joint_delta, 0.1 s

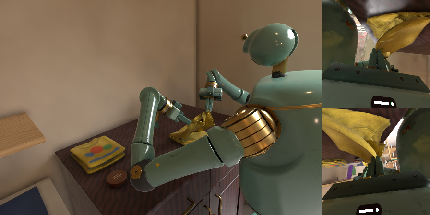R joints 64 34 -37 115 147 -114 -3, 388 -70 143, -32 68 -66, -91 -42 0, 3. L joints 61 35 -32 115 151 -119 -1, 388 94 143, -32 -69 -65, 91 -42 0, 3. Torso joints 273. Base. Camera -73 672 487, 69 -64 -35, -70 -72 -6

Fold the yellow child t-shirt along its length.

R502498481506503483490499 L501500481507504484490499 B500500500
